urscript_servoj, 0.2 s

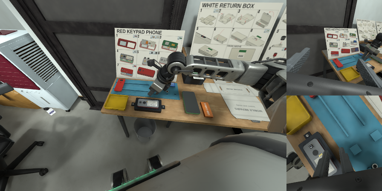R joints 62 60 -72 122 -113 70 19, 422 -178 870, 30 26 -92, 67 -75 1, 23. L joints 7 37 30 117 -74 73 -47, 428 281 1085, 59 -80 -7, -80 -58 -13, 110. Torso joints 378. Base. Camera 113 -25 1247, 61 -21 -77, -33 -95 0
servoj([1.0833, 1.0492, -1.2594, 2.1325, -1.9694, 1.2155, 0.3348]) # right
rq_move(201) # right
servoj([0.1251, 0.6481, 0.5174, 2.0352, -1.2889, 1.2707, -0.8181]) # left
rq_move(0) # left
set_torso([0.378])
set_base([0.000, 0.000, 0.0000])

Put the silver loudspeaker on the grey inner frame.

servoj([1.0637, 1.1067, -1.2402, 2.1325, -2.0055, 1.2152, 0.4550]) # right
rq_move(194) # right
